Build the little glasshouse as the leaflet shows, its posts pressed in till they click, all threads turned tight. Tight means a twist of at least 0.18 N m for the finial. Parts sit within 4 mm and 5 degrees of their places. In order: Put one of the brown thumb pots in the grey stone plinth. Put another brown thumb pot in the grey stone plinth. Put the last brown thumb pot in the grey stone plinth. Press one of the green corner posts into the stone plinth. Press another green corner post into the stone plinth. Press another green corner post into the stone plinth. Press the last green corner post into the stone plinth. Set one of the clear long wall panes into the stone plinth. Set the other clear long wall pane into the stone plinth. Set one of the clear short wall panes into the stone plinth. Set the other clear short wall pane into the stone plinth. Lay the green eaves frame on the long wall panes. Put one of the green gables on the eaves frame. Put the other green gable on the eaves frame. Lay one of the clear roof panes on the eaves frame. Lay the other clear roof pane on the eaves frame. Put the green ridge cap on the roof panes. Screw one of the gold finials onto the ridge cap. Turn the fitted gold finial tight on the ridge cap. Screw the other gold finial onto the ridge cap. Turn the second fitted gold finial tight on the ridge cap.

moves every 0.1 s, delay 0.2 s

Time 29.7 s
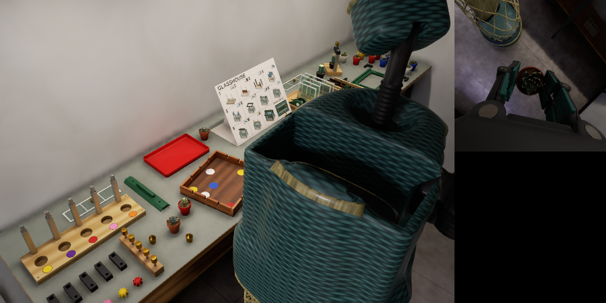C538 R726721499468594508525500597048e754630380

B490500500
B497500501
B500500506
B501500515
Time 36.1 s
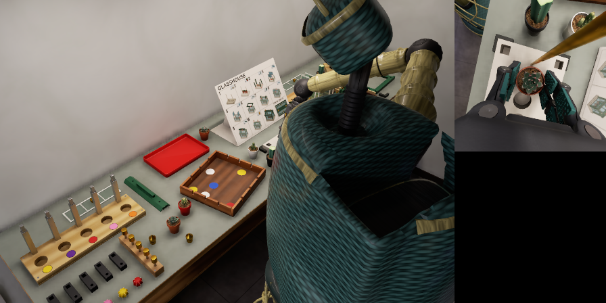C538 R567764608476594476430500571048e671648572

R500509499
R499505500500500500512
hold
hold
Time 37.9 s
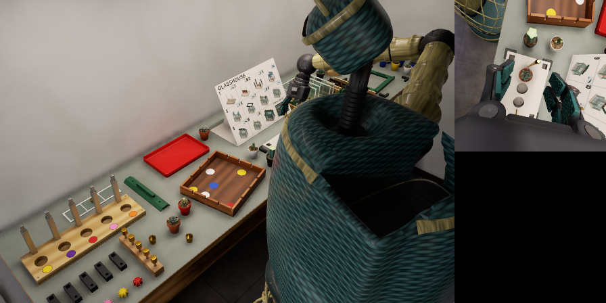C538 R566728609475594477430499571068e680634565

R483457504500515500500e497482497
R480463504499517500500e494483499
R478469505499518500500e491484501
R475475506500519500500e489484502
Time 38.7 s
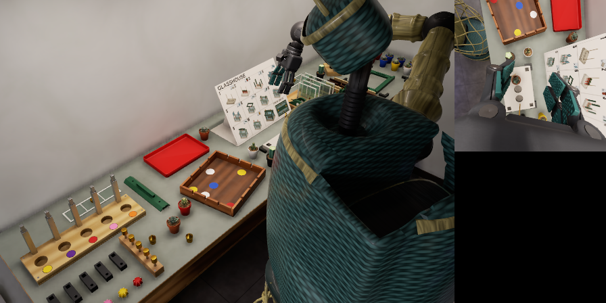C538 R550697613468594489467500595068e673619565

R474493506500518500500e479485505
R474495505501518500500e479485504
R475496505501518500500e478485504
R475497505500519500500e477485504
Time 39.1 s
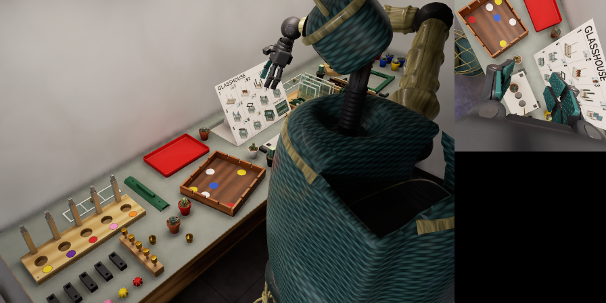C538 R539694616466594498495500600068e664612567

R476499506500519500500
R476500506500518500500
R476499506501518500500
R477499505501518500500
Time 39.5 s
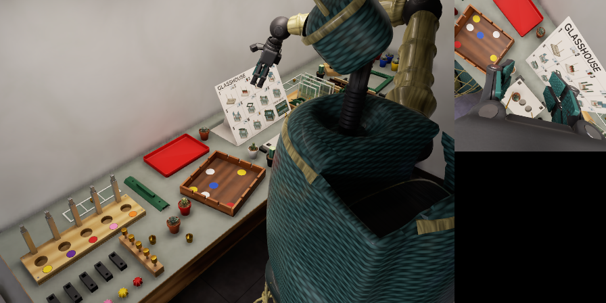C538 R530693618467594506520500598068e655607568

R477499504500518500500
R477500504500519500500e470485500
R478500505500519500500
R478500506501518500500
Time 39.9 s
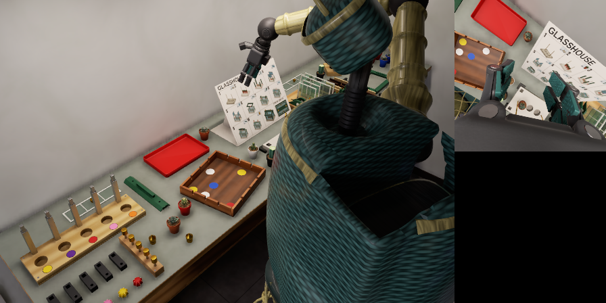C538 R519693620470594515546500589068e642599569

R477500505501518500500
R478502504500519500500e464488498
R478503504500518500500e464491498
R479505505500518500500e462492497
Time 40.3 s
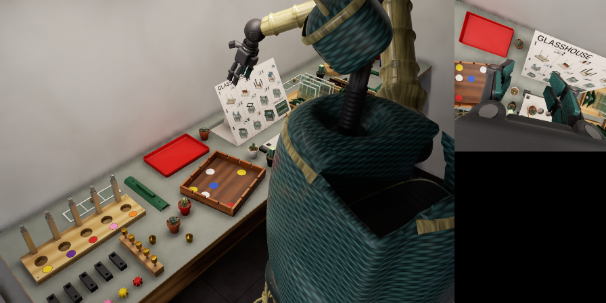C538 R510693623476594523569500572068e627592568

R478505506501518500500e461493496
R478505505501518500500e461495496
R479507504500518500500e461496495
R479508504500519500500e461499495
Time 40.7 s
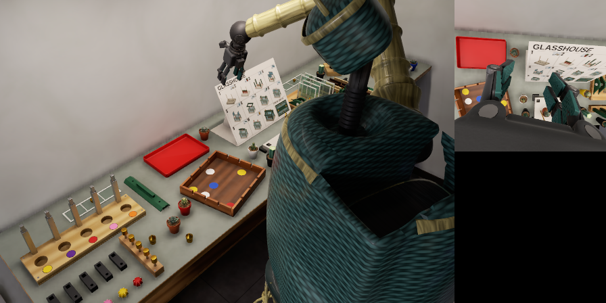C538 R500695626483594529586500550068e610589567

R479510504500519500500e461503496
R480513504501518500500e462505496
R481514504501518500500
R482515504500518500500
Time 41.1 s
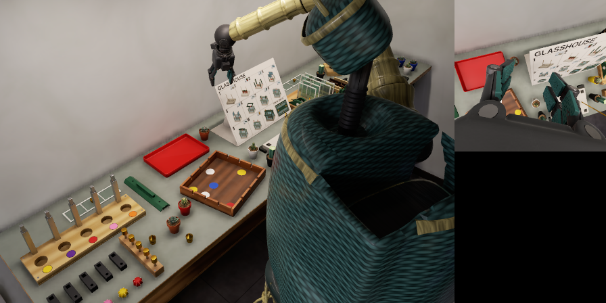C538 R490700628493594533598500520068e589590565

R483517504500518500500
R483519504500518500500
R484520503500518500500e467518498
R486522502501518500500e469520499
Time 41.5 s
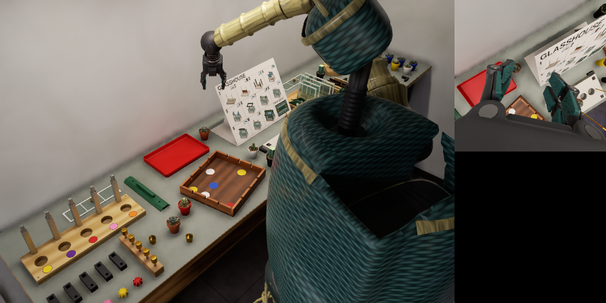C538 R482707630502594534600500492068e573595564

R487525502501518500500e469523499
R488527502500518500500e470525499
R489529502500518500500e471528499
R490532502501518500500e473530499
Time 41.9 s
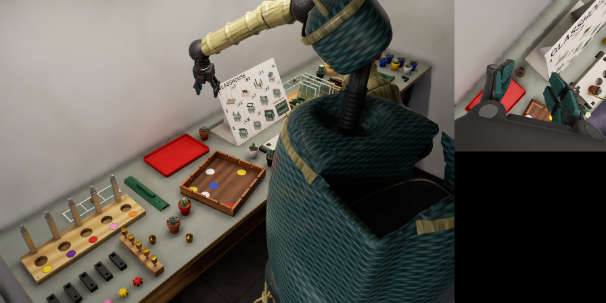C538 R476717631512594532594500465068e559605563

R492535501501518500500e474533500
R493539501500518500500e476536500
R495544501500516500500e479539500
R496543501500510500500e484536500
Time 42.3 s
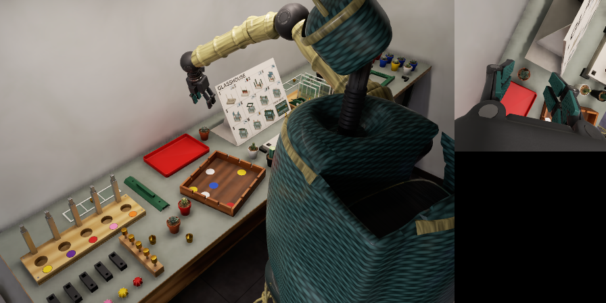C538 R472730632520594528582500443068e551616563

R498537500e489529501
R500527500e495519501
R501519499501500500500e498513501
R500510499
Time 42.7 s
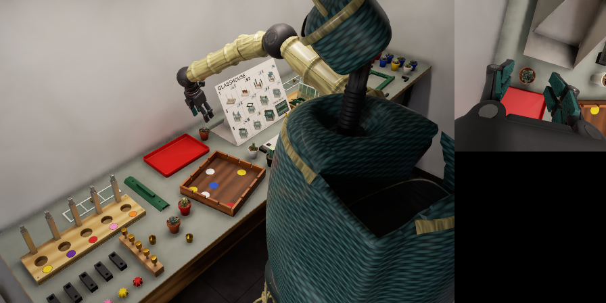C538 R470750632524594524572499430068e543633564

hold
R500500500
hold
hold
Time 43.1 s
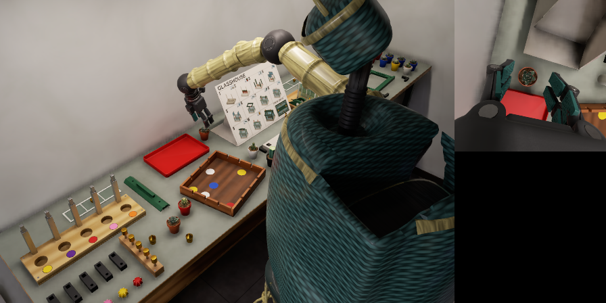C538 R470754632524594524572500430068e542635564

hold
R500509500
R500519500
R500528500
R500530502
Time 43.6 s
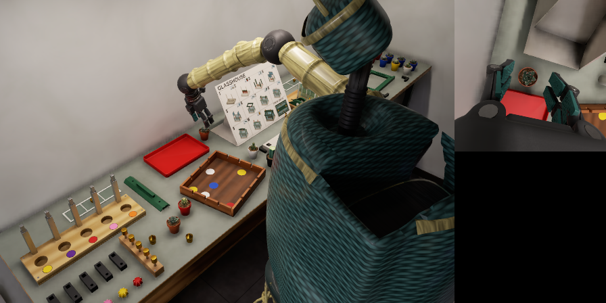C538 R470756632524594524572500430068e542639564

R501527500
R500519500
R499509499
hold
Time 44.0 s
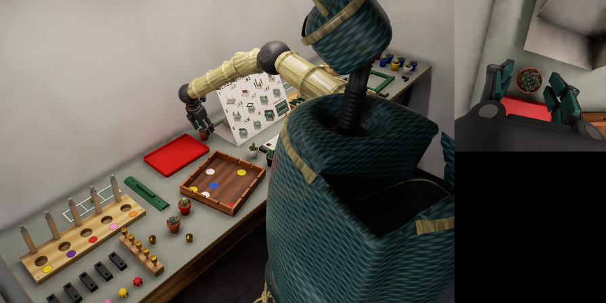C538 R471768633524594524572499430068e539647563

R500500500
R501500500500500501477
Re503500503
R500499500
